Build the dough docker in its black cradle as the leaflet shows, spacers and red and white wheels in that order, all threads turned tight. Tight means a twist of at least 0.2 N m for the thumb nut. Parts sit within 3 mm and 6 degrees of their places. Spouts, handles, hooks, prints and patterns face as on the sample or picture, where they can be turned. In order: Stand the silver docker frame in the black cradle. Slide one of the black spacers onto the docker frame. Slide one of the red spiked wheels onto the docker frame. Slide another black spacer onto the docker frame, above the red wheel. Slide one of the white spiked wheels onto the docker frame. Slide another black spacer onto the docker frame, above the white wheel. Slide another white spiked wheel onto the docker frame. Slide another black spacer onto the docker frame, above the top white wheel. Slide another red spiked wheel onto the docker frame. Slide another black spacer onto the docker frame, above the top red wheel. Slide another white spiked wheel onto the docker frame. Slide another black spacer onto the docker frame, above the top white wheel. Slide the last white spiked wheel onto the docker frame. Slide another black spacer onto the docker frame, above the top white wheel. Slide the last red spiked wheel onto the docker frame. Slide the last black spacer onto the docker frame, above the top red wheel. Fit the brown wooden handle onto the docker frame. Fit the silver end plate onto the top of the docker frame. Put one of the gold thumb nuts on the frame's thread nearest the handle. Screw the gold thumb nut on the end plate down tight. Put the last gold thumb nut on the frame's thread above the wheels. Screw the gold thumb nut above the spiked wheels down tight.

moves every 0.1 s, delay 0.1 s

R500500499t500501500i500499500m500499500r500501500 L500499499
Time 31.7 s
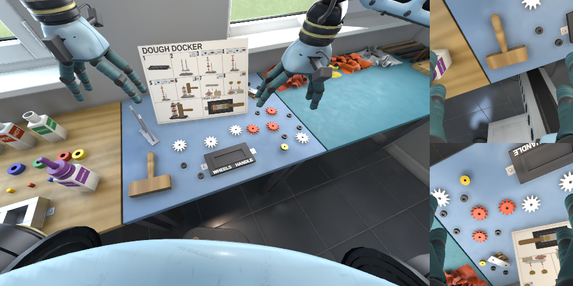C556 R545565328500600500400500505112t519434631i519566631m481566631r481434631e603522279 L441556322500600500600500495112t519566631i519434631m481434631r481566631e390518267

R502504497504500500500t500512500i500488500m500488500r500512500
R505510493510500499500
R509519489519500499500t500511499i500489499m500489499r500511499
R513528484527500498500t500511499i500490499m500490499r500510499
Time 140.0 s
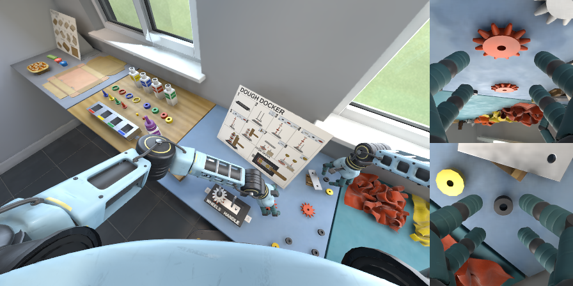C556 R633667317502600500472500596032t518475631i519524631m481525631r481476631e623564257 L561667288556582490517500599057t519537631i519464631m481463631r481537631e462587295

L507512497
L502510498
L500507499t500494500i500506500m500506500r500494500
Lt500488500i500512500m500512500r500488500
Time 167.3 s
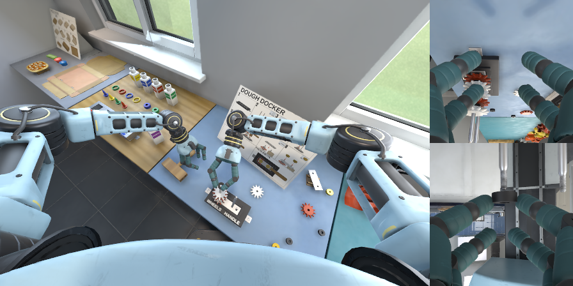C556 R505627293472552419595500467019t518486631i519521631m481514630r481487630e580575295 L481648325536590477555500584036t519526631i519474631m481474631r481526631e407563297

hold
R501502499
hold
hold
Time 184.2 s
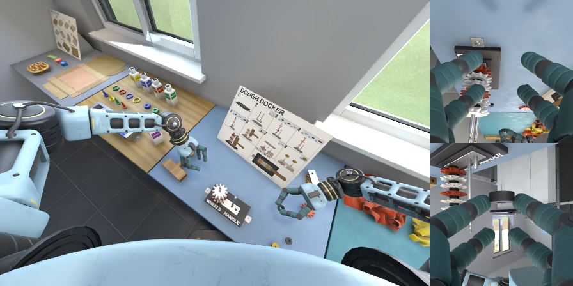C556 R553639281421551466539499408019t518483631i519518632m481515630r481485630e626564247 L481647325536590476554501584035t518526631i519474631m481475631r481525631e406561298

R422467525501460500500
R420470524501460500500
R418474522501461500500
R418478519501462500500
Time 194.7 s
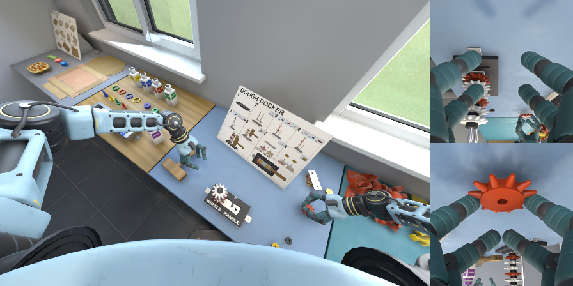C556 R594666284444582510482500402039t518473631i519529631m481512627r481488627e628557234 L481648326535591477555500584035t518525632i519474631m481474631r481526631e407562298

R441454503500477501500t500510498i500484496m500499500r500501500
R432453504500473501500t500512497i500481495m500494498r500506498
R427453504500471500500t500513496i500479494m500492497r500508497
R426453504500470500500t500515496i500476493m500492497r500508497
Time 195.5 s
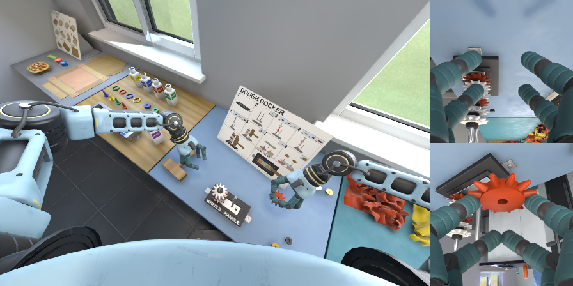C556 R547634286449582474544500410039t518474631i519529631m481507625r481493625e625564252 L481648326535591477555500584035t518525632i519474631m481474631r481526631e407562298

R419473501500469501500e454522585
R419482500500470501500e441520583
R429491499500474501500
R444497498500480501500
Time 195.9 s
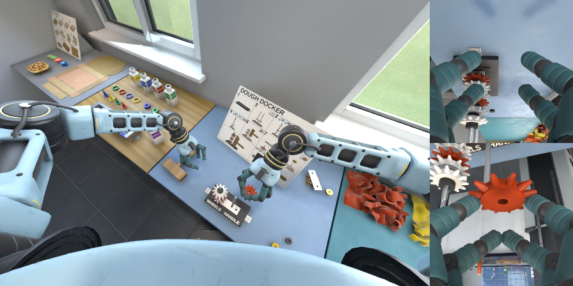C556 R520625286462582457574499433039t518474631i519529631m481507626r481493625e607571280 L481648326535591477555500584035t518525632i519474631m481474631r481526631e407562298

R467500498501488501500
hold
Rt500513497i500478494m500501501r500498501
R500500499t500509498i500485496m500508502r500492503
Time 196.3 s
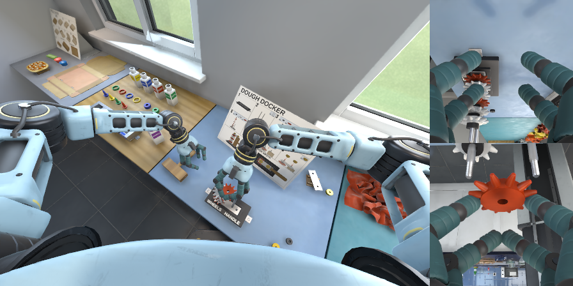C556 R509625286468582452583500444039t518474631i519529631m481507626r481493625e599573287 L481648325536591477555499584035t518525632i519474631m481474631r481526631e407561297

Rt500507499i500487497m500510503r500490504
hold
R497501502m500504501r500496501
R495501505
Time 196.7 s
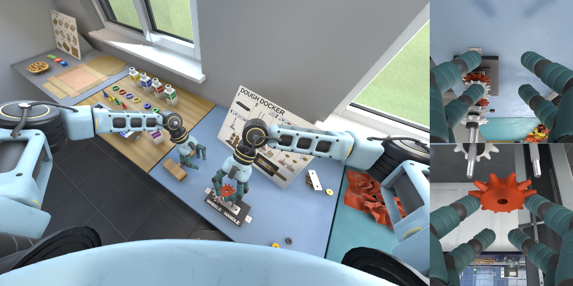C556 R509625286468582453583500444039t518473631i519529631m481516628r481484629e598573287 L481648326536591477555499584035t518525632i519474631m481474631r481526631e407561298

R492502509
R489502512
R489503512500500500500
R490502510
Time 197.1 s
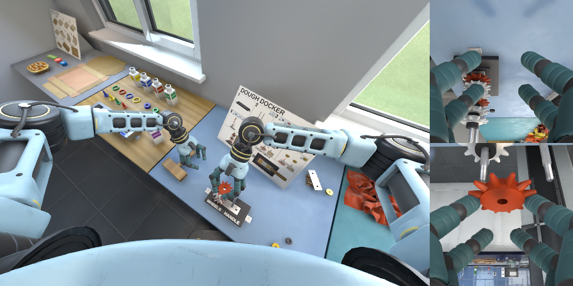C556 R506626289468582452583500444039t518473631i519529631m481517628r481484629e594574289 L481648326536591477555499584035t518525632i519474631m481474631r481526631e407561298

R494504506
R498506502
R500507499
R501507498
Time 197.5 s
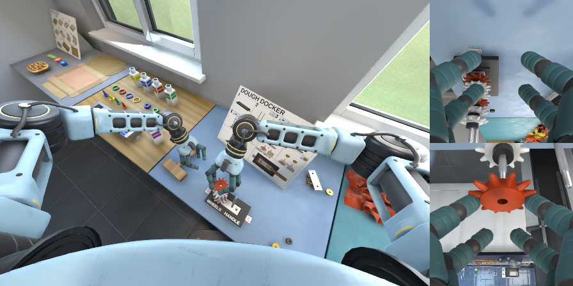C556 R504628292468582452583500444039t518473631i519529631m481517628r481484629e592575290 L481648325536591477555499584035t518525632i519474631m481474631r481526631e407561297

R500505499
R500503499
hold
hold
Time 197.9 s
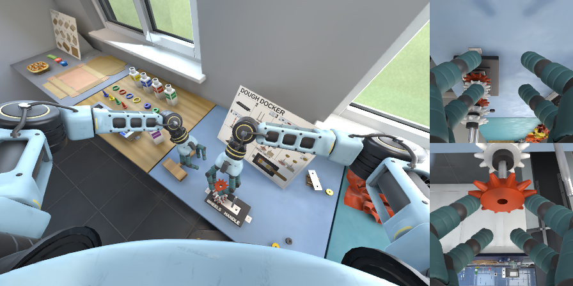C556 R503629292468582452583500444039t518473631i519529631m481517628r481484629e592575290 L481648326536591477555499584035t518525632i519474631m481474631r481526631e407561297

hold
R501503499
R501508499
R500515499
R500520499
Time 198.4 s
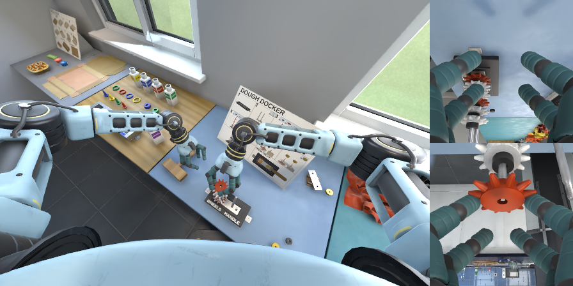C556 R504631292468582452583500444039t518473631i519529631m481517628r481484629e592576290 L481648326536591477555499584035t518525632i519474631m481474631r481526631e407561298

R500519499
R500516499
R500509499
R501505499
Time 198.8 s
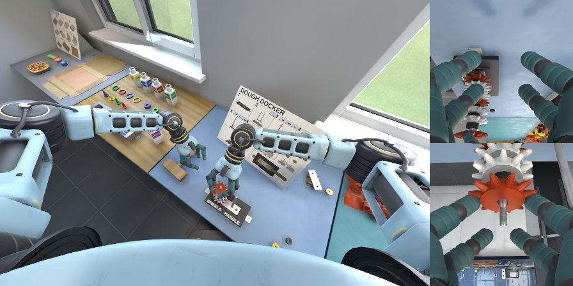C556 R503637292468582452583500444039t518473631i519529631m481517628r481484629e591579289 L481648326536591477555499584035t518525632i519474631m481474631r481526631e407561298

R501501499t500504499i500491498m500504501r500496501
Rt500498500i500499499m500511502r500488502
Rt500493500i500504500m500516502r500484502
Rt500493500i500506500r500486502
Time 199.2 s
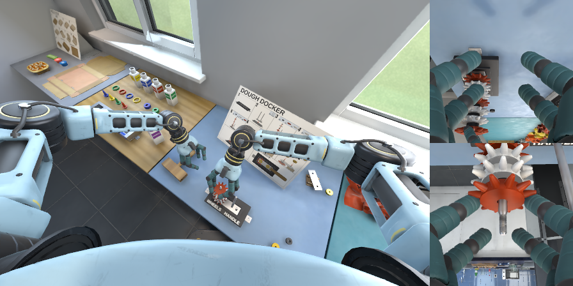C556 R504638292468582452583500444040t518472631i519529631m481523630r481477630e591579289 L481648326536591477555499584035t518525632i519474631m481474631r481526631e407561298

Rt500494500i500506500
Rt500498500i500505500r500496500
Ri500502500
Ri500499500
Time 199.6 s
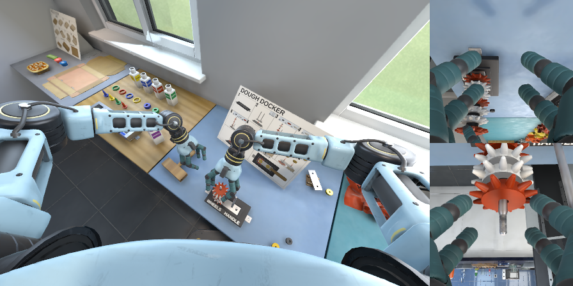C556 R504638292468582452583500444052t518466631i519534631m481533631r481466631e591579289 L481648326536591477555499584035t518525632i519474631m481474631r481526631e407561298

Ri500499500
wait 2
R500493499
R501486499t500505500i500494500m500495500r500505500
R506476499500501500500i500490500
R513471499499504500500t500505500i500495500r500505500
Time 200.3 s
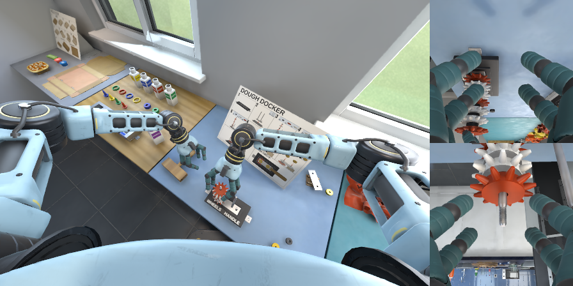C556 R504634291468582453583500444044t518469631i519530631m481530631r481469631e592577289 L481648325536591477555499584035t518525632i519474631m481474631r481526631e407561297

R528474498499508501500t500505500i500495500m500496500r500505500
R544484496498513502500t500505500i500497500m500496500r500505500
R559501490497518503500t500501500i500498500m500499500r500501500
R568516482497523503500t500505499i500492498m500493499r500508498
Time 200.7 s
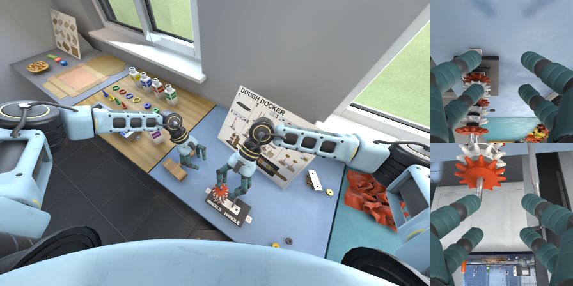C556 R517628291459580457574501432035t518474631i519525631m481526631r481474631e607573279 L481648325536591477555499584035t518525632i519474631m481474631r481526631e407561297

R570528473497524503500t500502500i500499500m500498500r500502500
R568535466497524502500t500506499i500492498m500493499r500508498
R564539461497523502500t500499501i500502501m500501501r500499501
R561541458498522501500
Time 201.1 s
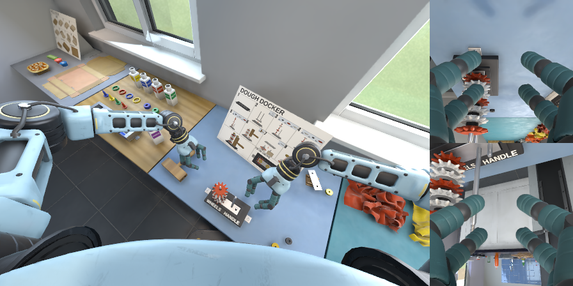C556 R540639281445577468551501414026t518478631i519520630m481522630r481479630e624568253 L481648326536591477555499584035t518525632i519474631m481474631r481526631e407562298

R559541456499520501500
R558541454499519501500
R557541454499519501500
R556541455499519501500
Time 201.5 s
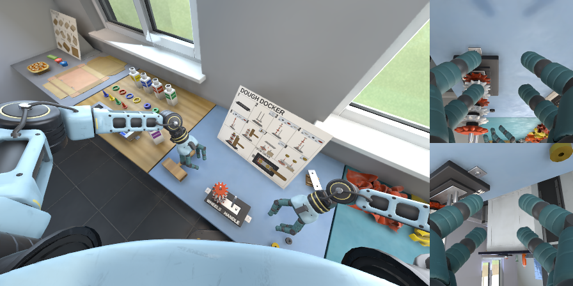C556 R561654267436575481528500404032t518476632i519524631m481524631r481476631e629558234 L481648326536591477555499584035t518525632i519474631m481474631r481526631e407562298

R548535461500516501500
R538527469500512500500
R522516481500507500500
R510507491
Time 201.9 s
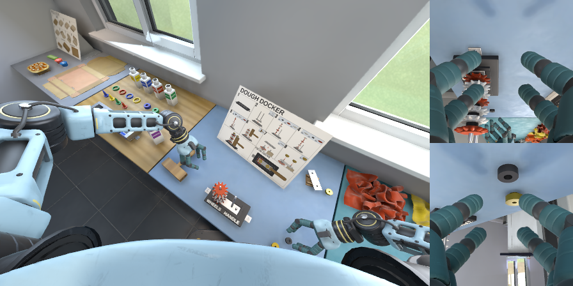C556 R575664256433574492512500401032t518476632i519524631m481524631r481476631e628555231 L481648326535591477555499584035t518525632i519474631m481474631r481526631e407562298

R502502497500501499500
hold
hold
R496502499500500505500
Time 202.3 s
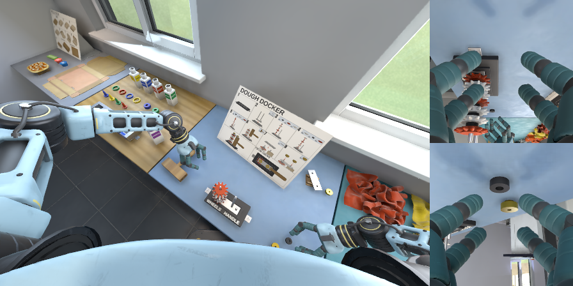C556 R576665255434574493511500401032t518476632i519524631m481524631r481476631e629555230 L481648326535591477555500584035t518525632i519474631m481474631r481526631e407562298

R493505499499500511500
R490509499498500517500
R490512500498500520500
R491513500499500518500
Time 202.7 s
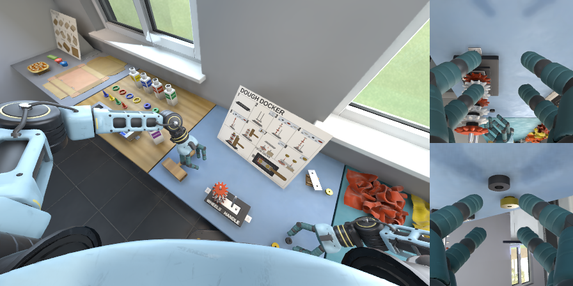C556 R573667255422562491511499401032t518476632i519524631m481524631r481476631e628562235 L481648326535591477555499584035t518525632i519474631m481474631r481526631e407562298

R492512500500500513500
R494510499500500507500
R497507499500500503500t500506500i500495500m500495500r500505500e497510509
hold
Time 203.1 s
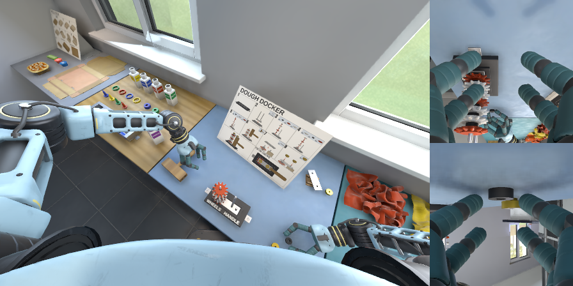C556 R571671255415551491511500401030t518477632i519523631m481523631r481477631e626570239 L481648326535591477555499584035t518525632i519474631m481474631r481526631e407562298

Rt500506500i500495500m500495500r500505500
Rt500504500i500495500m500495500r500505500
Rt500504499i500495499m500496499r500504499
Rt500504499i500495499m500496499r500504499
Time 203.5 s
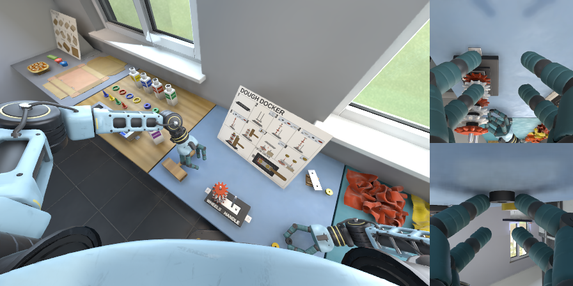C556 R571671255415551490511500401020t518483632i519519632m481517631r481483631e626570240 L481648326536591477555499584035t518525632i519474631m481474631r481526631e407562298

Ri500495499m500497499r500503499
hold
hold
R499498499
R498495500
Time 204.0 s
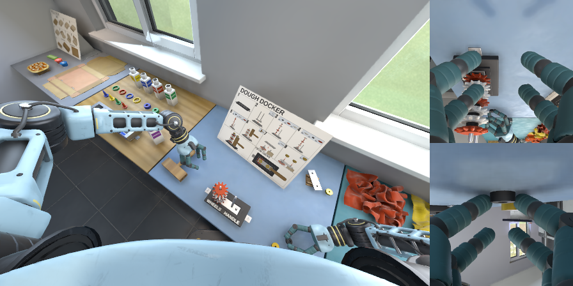C556 R571671255415551490511500401019t518484631i519519632m481515630r481486630e626570240 L481648326535591477555499584035t518525632i519474631m481474631r481526631e407562298

R496487502500499500500
R491478506500497500500
R482469514500493500500
R471463523500488500500
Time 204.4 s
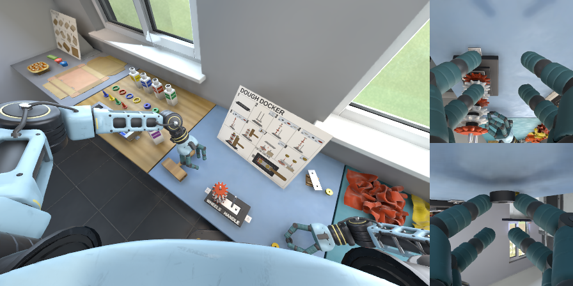C556 R569666256415551489513500401018t518484631i519519632m481515630r481486630e627565238 L481648326535591477555500584035t518525632i519474631m481474631r481526631e407562298

R461460533500484500500
R453458540500480500500
R449458544501479500500
R447458545501478500500
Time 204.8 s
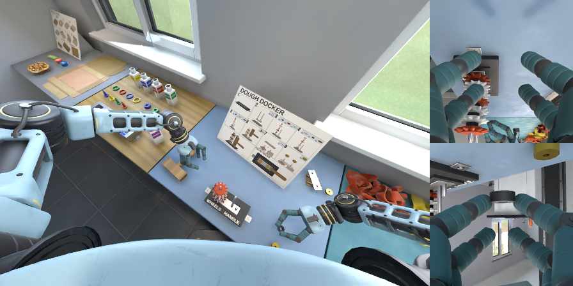C556 R556652268419552472533500405018t518484631i519519632m481515630r481486630e627566244 L481648326535591477555500584035t518525632i519474631m481474631r481526631e407562298

R446459544500478500500e482516556
R444460542500478500500e475513564
R441461539500478500500e466511569
R437463535500478501500e457509570
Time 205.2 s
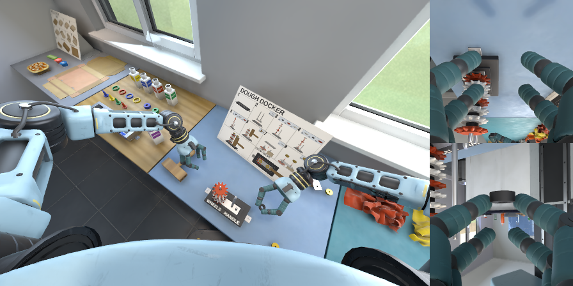C556 R537638283430552451557500418018t518484631i519519632m481514630r481486630e619571265 L481648326535591477555500584035t518525632i519474631m481474631r481526631e407562298

R432467528500478501500
R431471520500479500500
R438478512500482500500
R451484506501486500500
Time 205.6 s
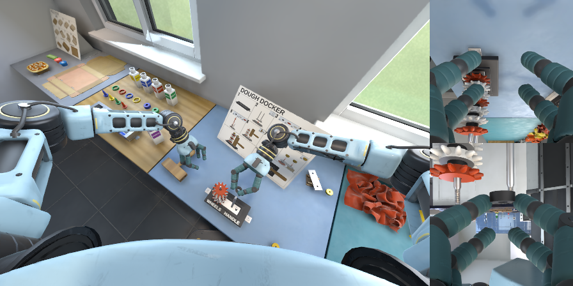C556 R514627292446551434577499436018t518484631i519519632m481514630r481486630e599573286 L481648325535591477555500584035t518525632i519474631m481474631r481526631e407561297

R471492501
R487496499501497501500
hold
hold
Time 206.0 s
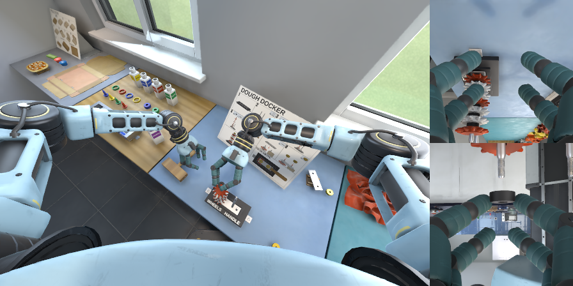C556 R505624293452552429583500444018t518484631i519519632m481514630r481486630e592573291 L481648325536591477555499584035t518525632i519474631m481474631r481526631e407561297

hold
R500503500
R500506500
R501508500
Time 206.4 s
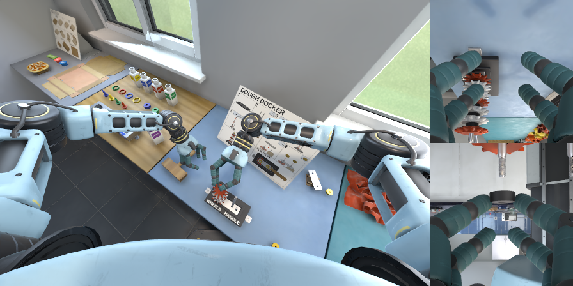C556 R504625293452552429583500444018t518484631i519519632m481514630r481486630e592574291 L481648325536591477555499584035t518525632i519474631m481474631r481526631e407561297

R501509499
R501509499i500495498
R500508498
hold
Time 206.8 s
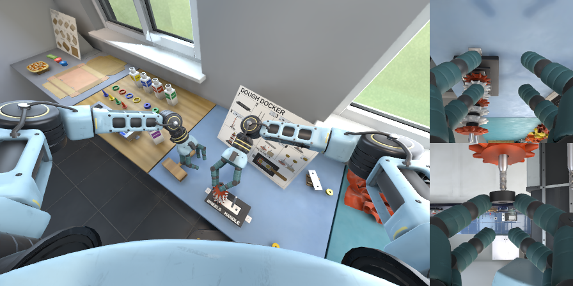C556 R505628293452551429583500444018t518484631i519518631m481514630r481486630e591575291 L481648325536591477555499584035t518525632i519474631m481474631r481526631e407561297

R500502499
hold
hold
R501503499
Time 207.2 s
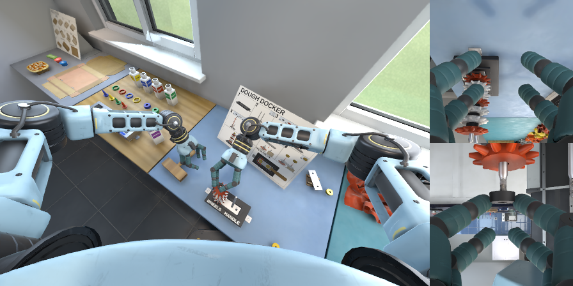C556 R504629293452552429583500444018t518484631i519518631m481514630r481486630e591575291 L481648325536591477555499584035t518525632i519474631m481474631r481526631e407561297

R501507499
R501512499
R500515499
R500514498
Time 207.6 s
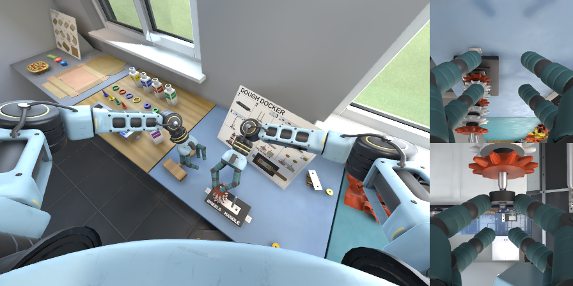C556 R505632293452551429583500444018t518484631i519518631m481514630r481486630e590577290 L481648325536591477555499584035t518525632i519474631m481474631r481526631e407561297

R500510499
R500506499
Rt500502499i500496499
Rt500501500i500499500
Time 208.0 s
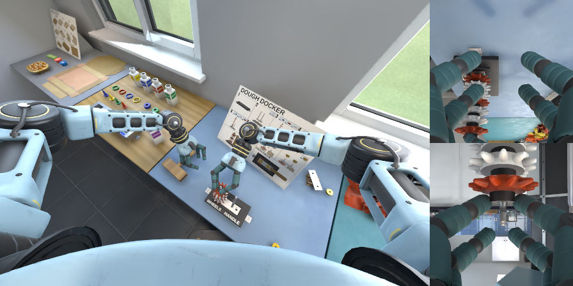C556 R505635293452551429583500444018t518484631i519518631m481514630r481486630e589578290 L481648325536591477555499584035t518525632i519474631m481474631r481526631e407561297

Rt500499500i500501500m500501500r500499500
Rt500497500i500503500m500504500r500496500
Rt500495500i500505500m500506500r500494500
Rt500493500i500507500m500507501r500493501
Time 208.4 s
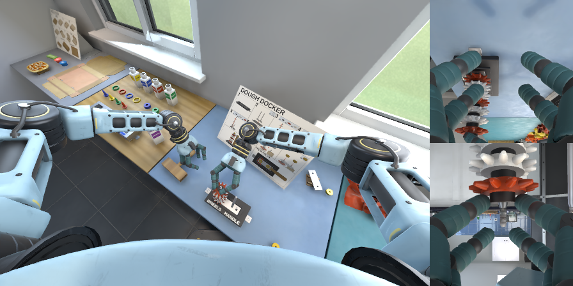C556 R505635293452552429583500444024t518481631i519521631m481517630r481483630e589578290 L481648326536591477555499584035t518525632i519474631m481474631r481526631e407561297

Rt500495500i500504500m500506501r500494501
Ri500501500
hold
Rr500498500
hold
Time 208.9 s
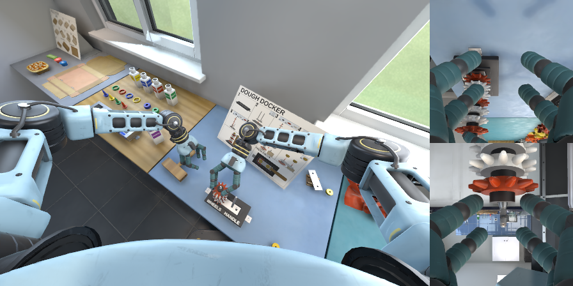C556 R505635293452552429583500444032t518476631i519524631m481523631r481477631e589578290 L481648325536591477555499584035t518525632i519474631m481474631r481526631e407561297

hold
R502494500 L500487499
R504489503 L500473500
R509480511 L500454500500499500500
R515475519501501499500t500498500i500501500m500502500r500498500 L500443500
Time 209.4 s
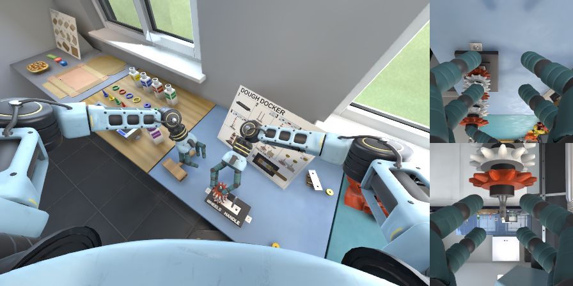C556 R506632295452552429583500444032t518476631i519524631m481523631r481476631e590577290 L481640326536591478554499584035t518525632i519474631m481474631r481526631e405558296

R525473530506507495500 L500445500
R535476540513514489500m500502500e527467494 L500455499
R545482547521524479500 L500472499
R551488550526532471500
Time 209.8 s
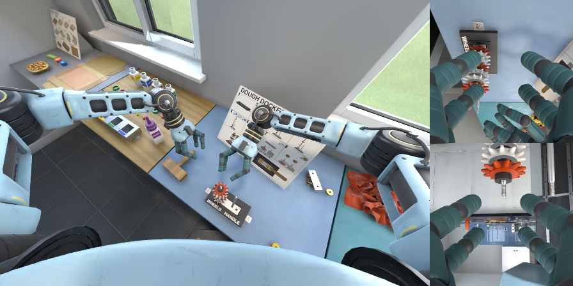C556 R517625308450566445573499432035t518474631i519525631m481525631r481474631e599567289 L481624326536591478554499584035t518525632i519474631m481474631r481526631e402551295

R546492544524532471500
R535494535518526476500
R520496521510516485500
R508499510505507492500
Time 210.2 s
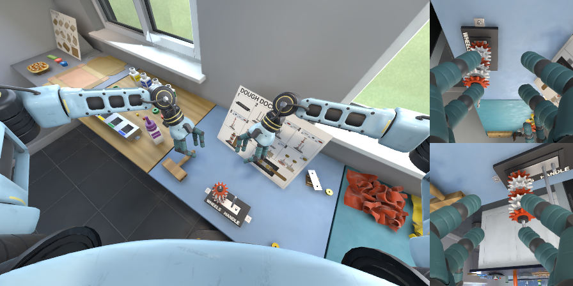C556 R530623323460589479547500412035t518474631i519525631m481525631r481474631e607556284 L480623326536591478554499584035t518525632i519474631m481474631r481526631e401551295

hold
R500500499
hold
hold
